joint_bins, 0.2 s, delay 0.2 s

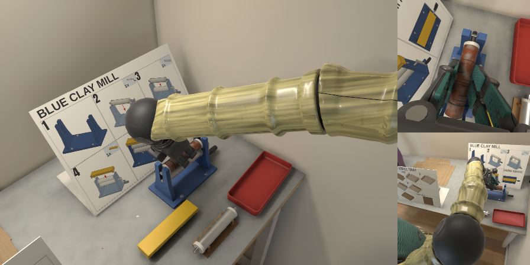R joints 131 8 53 96 101 69 121, 793 65 110, 43 -24 -87, -67 -73 -12, 27. Torso joints 429. Base. Camera 244 31 710, 72 -1 -69, -2 -100 0

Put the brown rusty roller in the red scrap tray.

131 129 130 126 131 131 124 0 128 128 128 128
